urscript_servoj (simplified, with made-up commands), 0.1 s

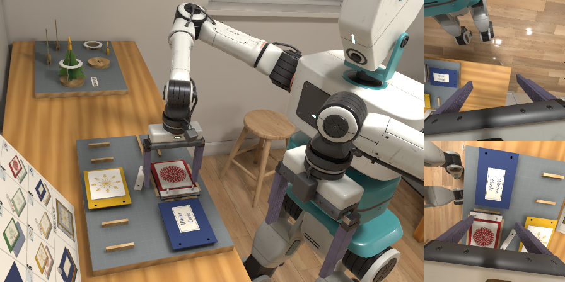R joints 114 55 -121 118 -83 74 -16, 399 -247 83, 0 0 -100, 96 -27 0, 120. L joints 121 44 -97 108 -64 97 -116, 400 183 259, 0 0 -100, 0 100 0, 128. Torso joints 328. Base. Camera 872 478 792, -53 -65 -55, -82 56 12
right: servoj([1.9889, 0.9544, -2.1119, 2.0583, -1.4458, 1.2896, -0.2733])
right: rq_move(15)
left: servoj([2.1130, 0.7669, -1.6955, 1.8829, -1.1243, 1.6930, -2.0218])
left: rq_move(0)
set_torso([0.328])
set_base([0.000, 0.000, 0.0000])

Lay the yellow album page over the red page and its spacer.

right: servoj([1.9580, 0.9032, -2.1023, 1.8624, -1.4017, 1.2938, -0.4223])
